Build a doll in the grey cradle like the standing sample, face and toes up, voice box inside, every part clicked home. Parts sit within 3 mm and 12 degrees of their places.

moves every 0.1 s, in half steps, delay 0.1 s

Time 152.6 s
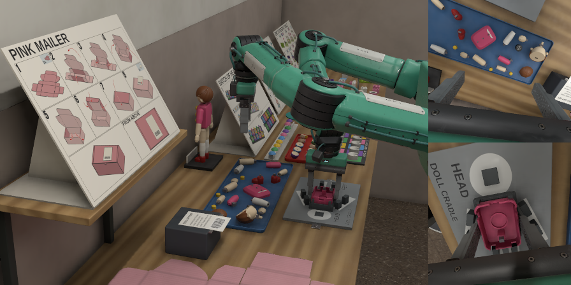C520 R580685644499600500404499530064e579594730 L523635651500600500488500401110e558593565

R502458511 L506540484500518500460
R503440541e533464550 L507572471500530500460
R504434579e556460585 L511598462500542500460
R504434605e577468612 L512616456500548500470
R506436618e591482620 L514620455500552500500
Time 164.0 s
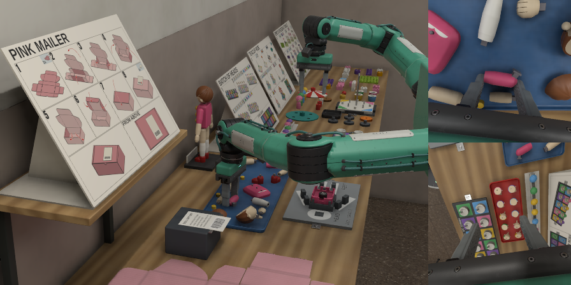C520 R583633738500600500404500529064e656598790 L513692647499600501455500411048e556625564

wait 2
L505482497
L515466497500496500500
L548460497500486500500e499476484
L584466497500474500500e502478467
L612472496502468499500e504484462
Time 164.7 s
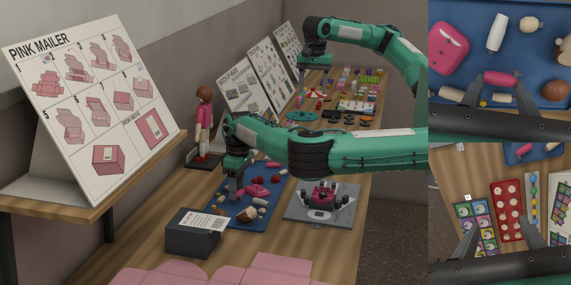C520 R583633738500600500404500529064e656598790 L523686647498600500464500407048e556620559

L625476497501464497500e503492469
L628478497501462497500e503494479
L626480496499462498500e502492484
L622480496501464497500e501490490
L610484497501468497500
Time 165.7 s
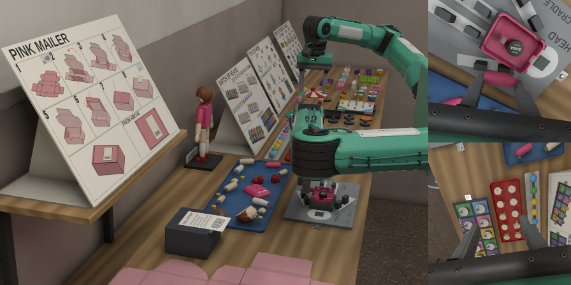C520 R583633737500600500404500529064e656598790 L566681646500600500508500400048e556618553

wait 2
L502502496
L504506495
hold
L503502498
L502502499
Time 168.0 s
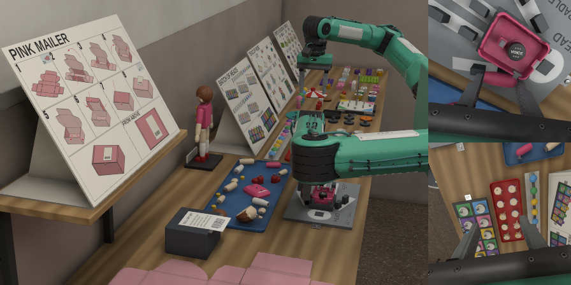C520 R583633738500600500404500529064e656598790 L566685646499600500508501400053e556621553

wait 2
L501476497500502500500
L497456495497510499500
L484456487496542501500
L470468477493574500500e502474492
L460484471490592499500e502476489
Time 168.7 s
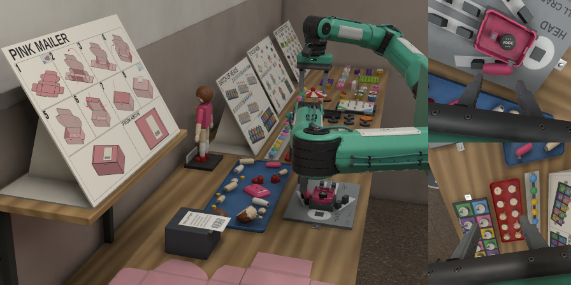C520 R583633738500600500404500529064e656598790 L563678643498600498479498402053e557616552

L459496470487598499513e501486494
L460502471487600499500e502492492
L458500473488600500500e502488489
L458502473488598500500e502492489
L458500473488598500500e503492486
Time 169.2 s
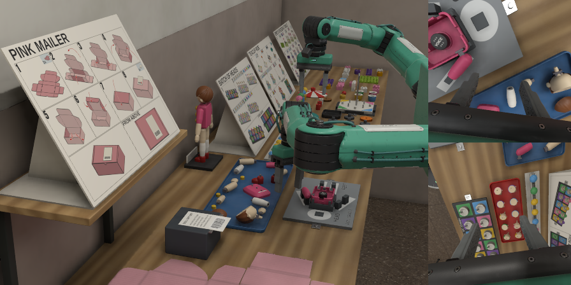C520 R583633738500600500404500529064e656598790 L551678637493599491411490456066e557612549

L459502470486600497500e503492486
L457502471485600495500e503488491
L458500473483598492500e502486496
L461502473482598490500e502490496
L460500471481596489500e501490497
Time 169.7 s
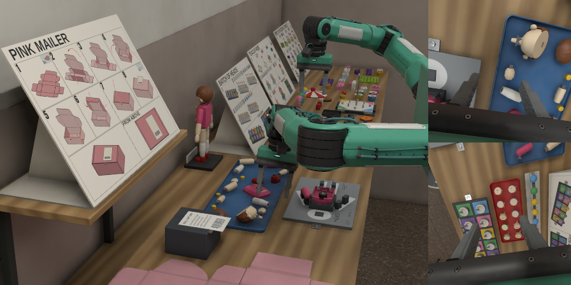C520 R583633738500600500404500529064e656598790 L540679630488598485410496544066e558609546

L459502470479596490500e501492497
L459502470479598490500e502488499
L458502473478598488500
L458500473478596488500
L459498474479594490500
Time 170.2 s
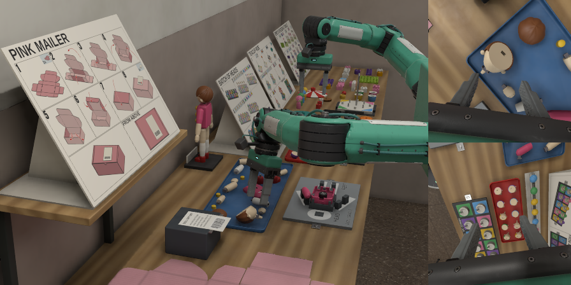C520 R583633738500600500404500529064e656598790 L528679623483596479477517596066e559606545

L467500476483578492500e503488493
L477500484487556494500
L490498492493530497500
L498500497
hold
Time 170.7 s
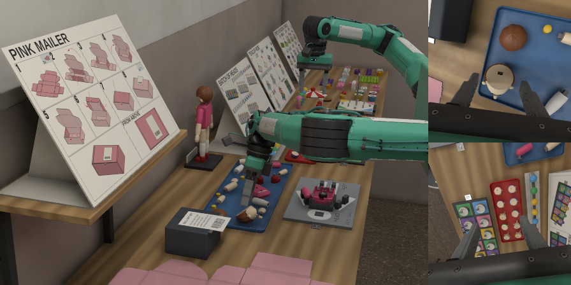C520 R583633738500600500404500529064e656598790 L523680619478595478520526594066e559604544

hold
L501512494500500500500
L500528493502500499500
L496536491
L496532491
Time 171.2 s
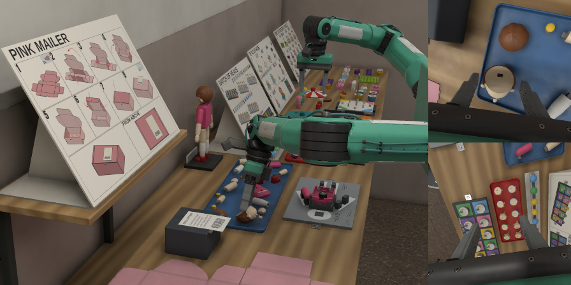C520 R583633738500600500404500529064e656598790 L522685618478595479520525595066e559608543

L497518492500500500500
hold
hold
L502498499500500500460
L502498499500500500460
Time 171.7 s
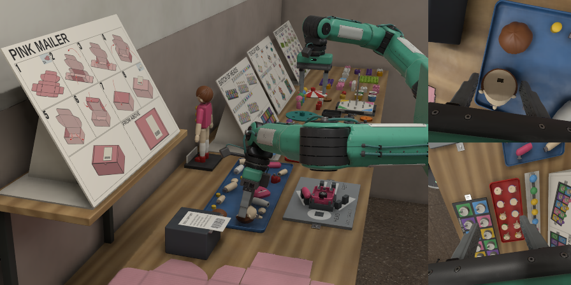C520 R583633738500600500404500529064e656598790 L522687618478595479520526595065e559609543

L502498499500500500460
L502498499500500500490
L502498499500500500490
L503498498500500500490
hold
L501498497
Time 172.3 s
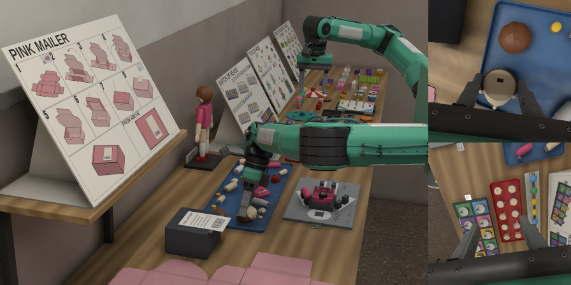C520 R583633738500600500404500529064e656598790 L522687618479595479520526595056e559609543

hold
hold
hold
L509480499501496502500
L520464501503488501500
L554462505511458498500
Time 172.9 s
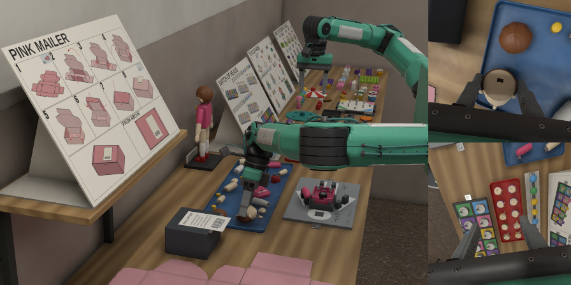C520 R583633738500600500404500529064e656598790 L523685618479595479518525595056e559607542

L591474512518428498500e503494491
L614482516521412498500
L619486517521406498500
L621488516521404496500
L620488519522406497500e505510485
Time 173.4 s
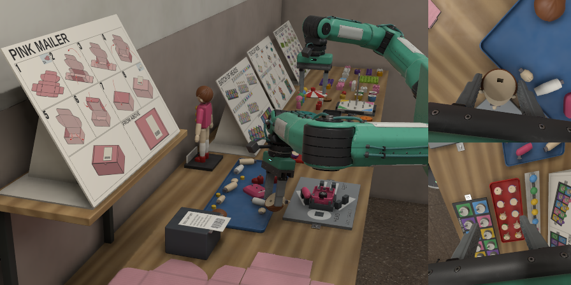C520 R583633738500600500404500529064e656598790 L548679622493599485452510587056e560608538

L617488521522406497500e505508485
L610490518519412497500e503510491
L583502513515434497500e502516492
L550512507511460498500
L524512503506480498500
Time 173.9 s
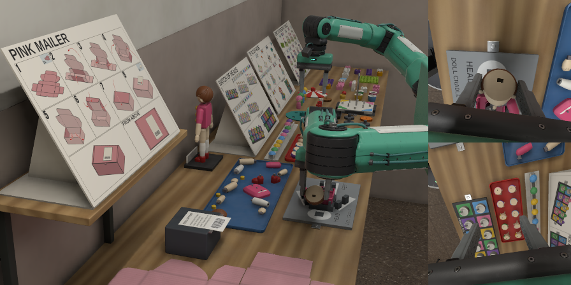C520 R583633738500600500404500529064e656598790 L573678626500600499406500535056e561611535

hold
hold
hold
hold
L502506499
L502512499
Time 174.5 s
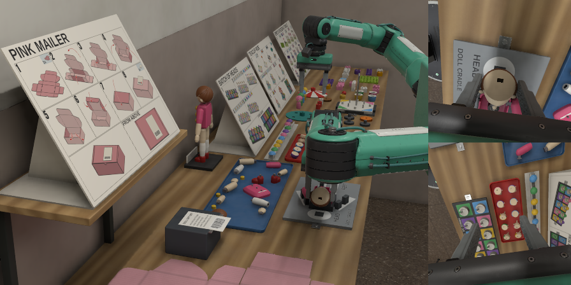C520 R583633738500600500404500529064e656598790 L575679626501600501405500530056e561612535

L502514499
L501508497
L502506496
L503506498
hold
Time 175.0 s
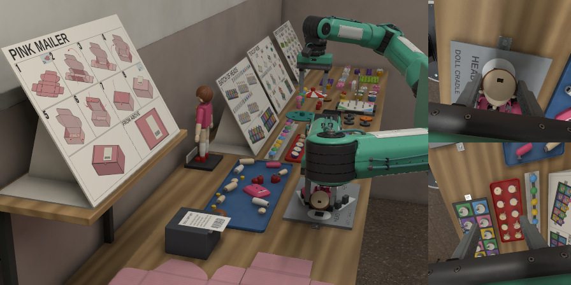C520 R583633738500600500404500529064e656598790 L575682626501600501405501530056e561614535

hold
hold
L501502497
L501506497
L502508499
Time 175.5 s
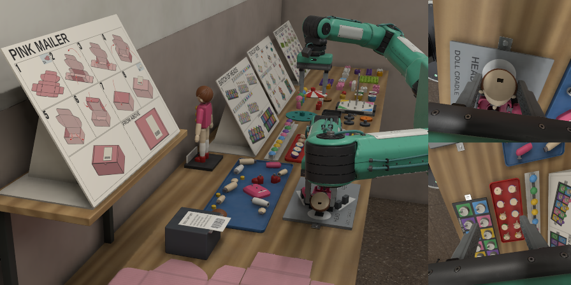C520 R583633738500600500404500529064e656598790 L575684626501600501405501530056e561614535

L502508499
hold
L502500499500500500510
L502498499500500500504
hold
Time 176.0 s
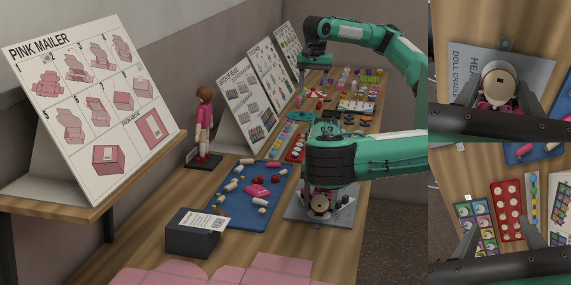C520 R583633738500600500404500529064e656598790 L575685627501600500405501530060e561615535

hold
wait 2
R492512491500512500466 L501478497501502502500
R479532483501526502500 L497454495506506506500
R464560471501544502500 L483426489527520518500
R450582461500560500500 L472410483549536530500
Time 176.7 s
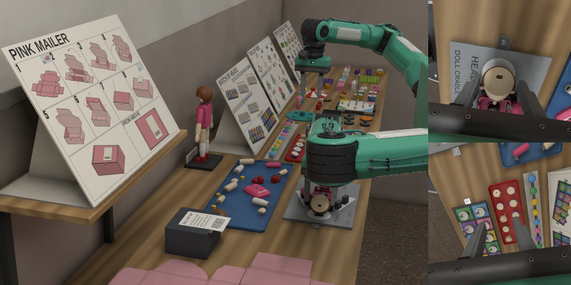C520 R580638736499600500409500541030e652597790 L574678626498600504406496533060e563611529

R440596453500570500500e426488479 L465402475562548540500e586498343
R436602451501574502500e415488472 L464404474569552543500e616518338
R435602452501576502500e410496468 L465404475570552545500e628532349
R439600454499574503500e410504466 L470404477569552546500e631536375
R447586463499564503500 L474414479561546541500
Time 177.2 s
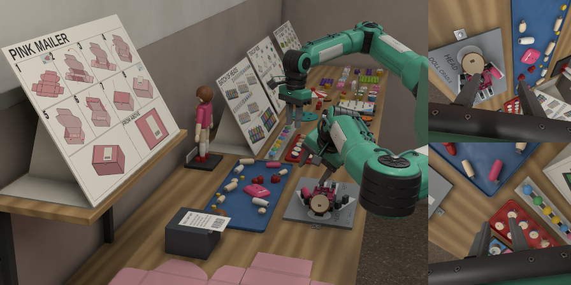C520 R563664724500600500453500588030e630595783 L565653621480575563437441550060e592616491

R459568470499552503500 L478424481554538534500
R464560474499544503500 L481432482548534529500e559552466
R470548479498534501500 L482434481545532528500e541570482
R480532484500524500500 L484438479545532528500
R486520490500518500500 L487438480544532526500
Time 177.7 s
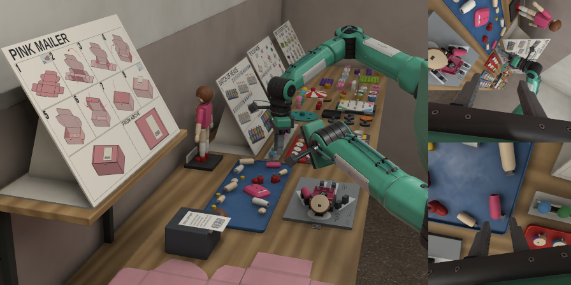C520 R552681717500600500492500600030e617599776 L559634615490534594475408531060e608628481

R490516492499514503500 L490438481544532526500
L491440482541530526500e489586527
L492452484535524520500e484586534
L496474491e489556524
L502490499507504503500e493522512
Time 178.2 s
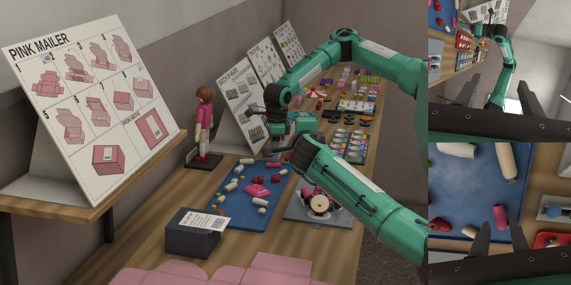C520 R550684715499600499500501600030e616600775 L556620610511501599500400501060e607645486

hold
hold
hold
hold
L501500502
hold
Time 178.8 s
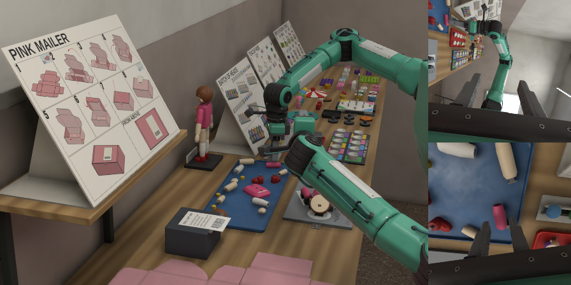C520 R551684715499600499500501600030e616600776 L556620610511500599500400500060e607646486

hold
hold
R500514500
R498530501e489506495
R499536503
R501530502
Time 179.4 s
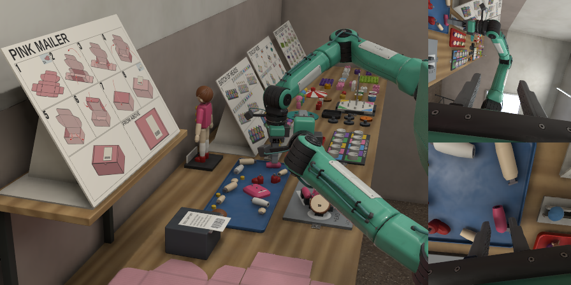C520 R550688715499600499500501600030e614601775 L556620610511500599500400500060e607646486

R502518499
R502504499498500501500
hold
R503498501
R503498501500500500470
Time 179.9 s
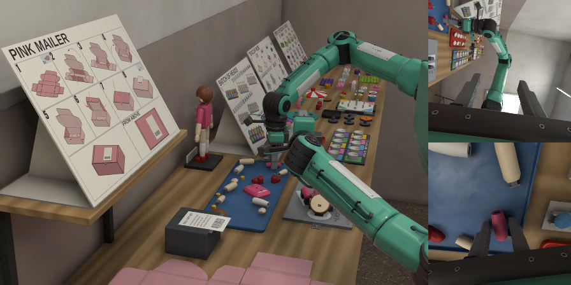C520 R550691715499600499500501600030e614602775 L556620610511500599500400500060e607646486

hold
hold
hold
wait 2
R502478499
R501456494497496502500
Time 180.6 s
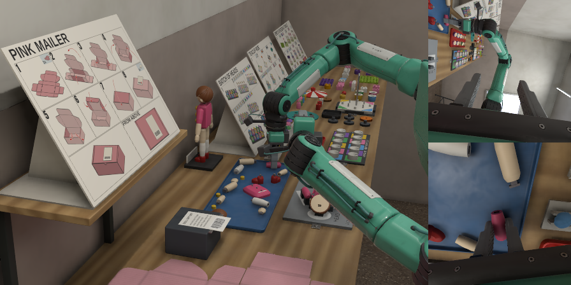C520 R550690715499600499500501600019e614602775 L556620610511500599500400500060e607646486

R502428467482484509500
R505410435466468518500e534490518
R508402404452452525500e540498524
R512404384440442530500e534520523
R514406376434438534500e524536518
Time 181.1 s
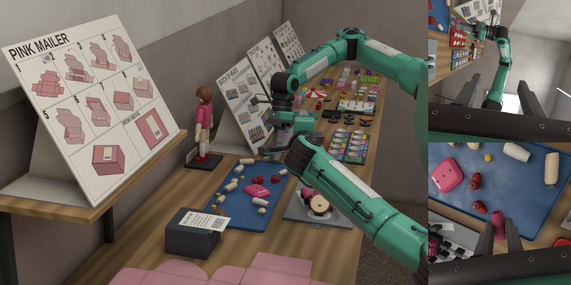C520 R552668697488593465466529589019e623601780 L556620610511500599500400500060e607646486

R514404376433438537500e509542511
R512402377434446546500e502548506
R513400379435454555500e498552504 L502500503
R515396380436464563500 L505500523
R515394380438470570500 L509498547e468532535
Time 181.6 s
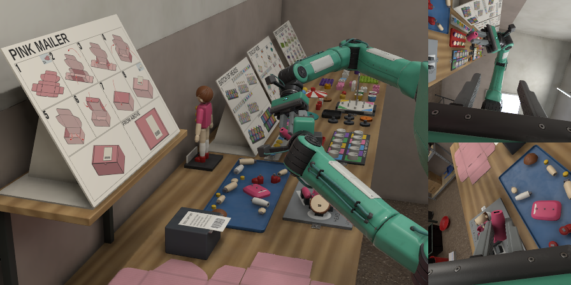C520 R555642665483551416416538540019e624613782 L556621612511500599500400500060e605647487

R514398387438474570500 L511496579e449546557
R515408399441476563500 L513500599
R513430425454482547500 L512498590
R509450451469490533500 L510498563500500500500
R508472473483494518500 L508498531
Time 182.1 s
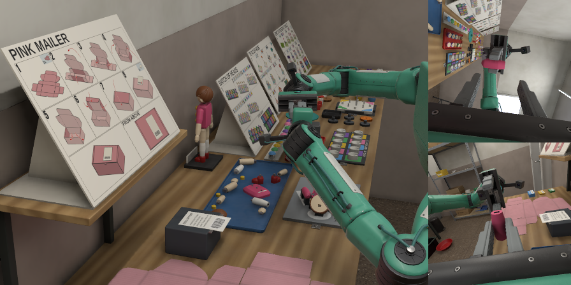C520 R557621643487503401401503513019e614637773 L558620633511500599500400500060e592654501

L507498510
hold
hold
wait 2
L502498499
L501498497
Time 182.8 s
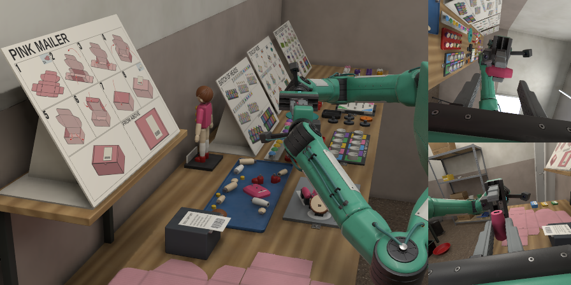C520 R558620641488500401401500512019e613640772 L559620634511500599500400500060e591654502

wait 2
L503498501
hold
L504498507
L509502518
L511502528e484498515
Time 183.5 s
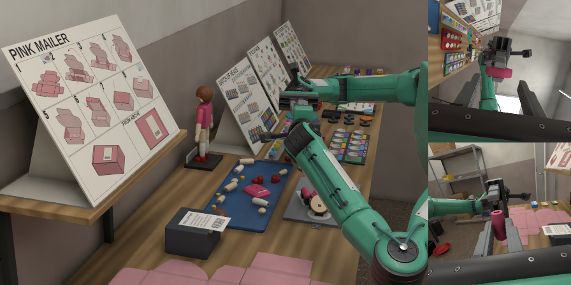C520 R558620641488500401401500512019e613640772 L559620635511500599500400500060e590654503

L510502534e479496519
L509500532502500499500e480498520
L507500529
L506496520500500500500
hold
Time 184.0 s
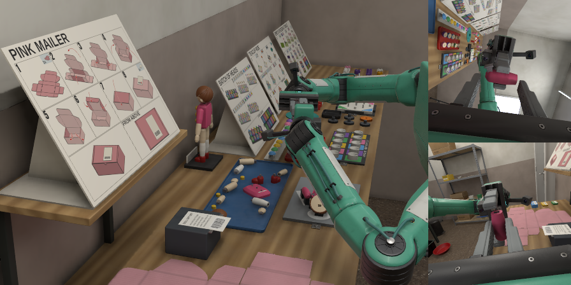C520 R558620641488500401401500512019e613640772 L561621643511499599499400499060e586653507

hold
hold
L502498499500500500460
L503500501500500500460
L503500501500500500460
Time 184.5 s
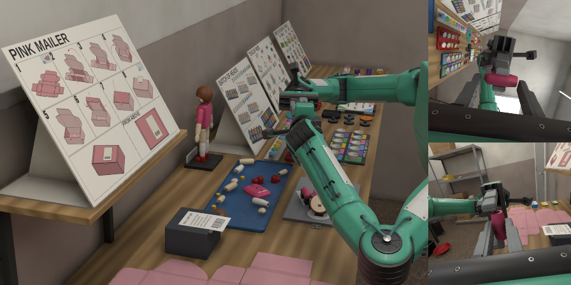C520 R558620641488500401401500512019e613640772 L561621643511500599500400500049e586653507

L503498501500500500490
L503498501500500500490
L502498499500500500490
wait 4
R503498501500500500513
hold
hold
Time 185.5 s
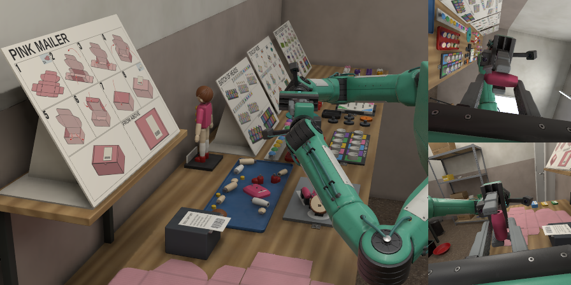C520 R558620641488500401401501512032e613640772 L561621643511500599499400500048e586653507

L503498501
R503498505
R504498517
R506498532e525526510
R509498549e536526515
R508498552e538518518
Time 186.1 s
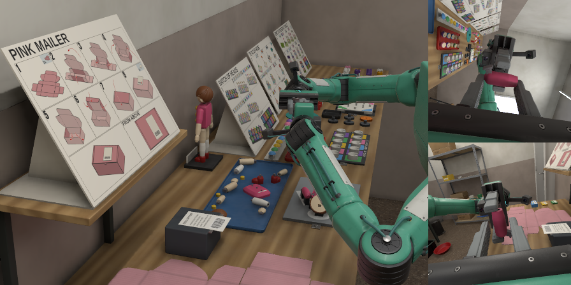C520 R558620646488501401401501512032e619643775 L561621643511500599499400500048e586653507

R508498541e530514513
R505498523e518514505
hold
hold
hold
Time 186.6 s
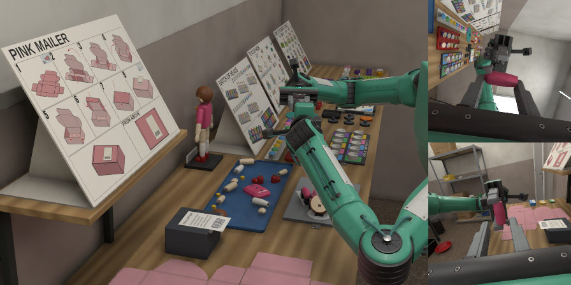C520 R559620654488501401401501512032e623645777 L561621643511500599499400500048e586653507

hold
R508504519512500500500 L514520500486504507500
R514508543525500498500 L531546499467510515500
R526514579543500496500 L552578499444518525500e474428493
R534520607560500494500 L565604498426524530500e458408509
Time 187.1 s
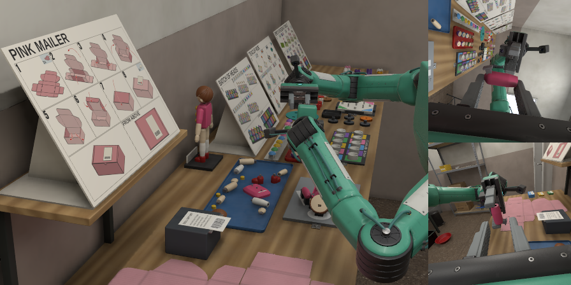C520 R562622662488518402401500512032e629636782 L567631643517522596510403521048e583645506

R537524629572500493500 L569618493415526535500e445408534
R538526638575500491500 L569620488412528537500e434414563
R540526644579500489500 L567618485410528538500
R541524646580500490500 L563616483410528538500
R542520647580498490500 L562610481412526537500
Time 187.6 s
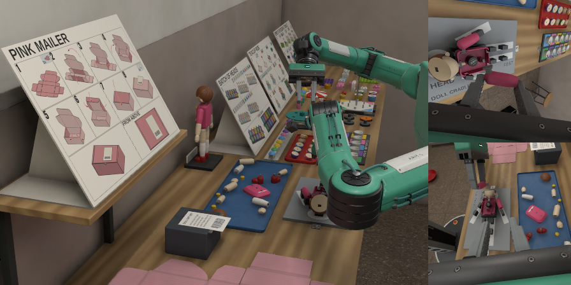C520 R572629698491575435401500513032e644618790 L584662641516588545548453574048e566624524

R542518647580498490500e517470503 L556600480417524533500e435444670
R540514644577498490500e514474503 L539576484440518525500e462464635
R536508632571498492500e511482502 L522552490467512515500
R528504597556498494500 L512526492487506506500
R519502562538500496500 L506508494
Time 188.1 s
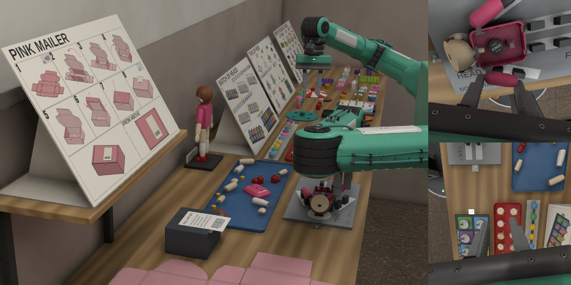C520 R582633733498600491401500513032e650612791 L593681638501600499564500577048e556616553

R511500531519500497500
hold
hold
hold
hold
hold
